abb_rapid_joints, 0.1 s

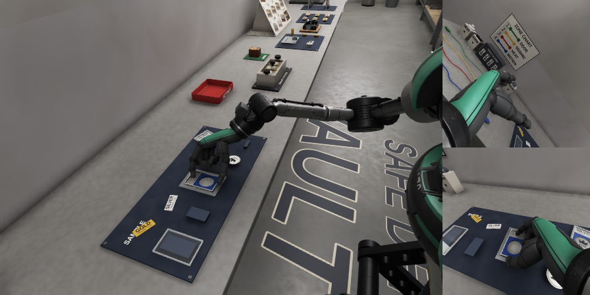R joints 42 40 -37 110 49 -58 57, 549 -58 27, -1 61 -79, 100 1 -1, 38, tips 15 10 124, 15 83 126, 6 44 73, -10 40 65, -22 39 59. L joints -2 23 74 131 91 -73 62, 354 458 285, 71 -71 -1, -71 -71 3, 96, tips 15 12 123, 21 -106 124, 4 -106 125, -13 -107 122, -28 -104 102. Torso joints 216. Base. Camera 273 426 523, 35 -73 -59, -92 -40 -5
T_ROB_R: MoveAbsJ [41.7,39.6,-37.4,110.2,48.8,-58.4,57.4], vmax, fine, tool0;
T_ROB_R: g_MoveTo 38.1;
T_ROB_R: Set_thumb [14.6,10.2,124.3];
T_ROB_R: Set_index [15.0,83.0,125.5];
T_ROB_R: Set_middle [6.0,43.7,73.2];
T_ROB_R: Set_ring [-10.0,40.0,65.2];
T_ROB_R: Set_little [-21.7,39.3,58.9];
T_ROB_L: MoveAbsJ [-1.9,23.2,73.6,131.0,90.8,-72.8,62.5], vmax, fine, tool0;
T_ROB_L: g_MoveTo 96.0;
T_ROB_L: Set_thumb [15.0,12.0,123.1];
T_ROB_L: Set_index [21.1,-105.6,124.2];
T_ROB_L: Set_middle [4.0,-106.2,125.3];
T_ROB_L: Set_ring [-12.6,-106.9,121.5];
T_ROB_L: Set_little [-28.1,-104.4,102.2];
Set_torso [215.7];
Set_base [0.0,0.0,0.0];

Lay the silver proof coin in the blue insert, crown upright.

T_ROB_R: MoveAbsJ [42.8,39.6,-36.9,110.8,49.5,-59.9,57.8], vmax, fine, tool0;
T_ROB_R: g_MoveTo 38.3;
T_ROB_R: Set_thumb [14.6,10.1,124.3];
T_ROB_R: Set_index [15.1,82.5,125.6];
T_ROB_R: Set_middle [6.0,43.8,74.0];
T_ROB_R: Set_ring [-10.0,40.0,65.8];
T_ROB_R: Set_little [-21.5,39.3,58.6];
Set_base [0.1,0.2,0.0];
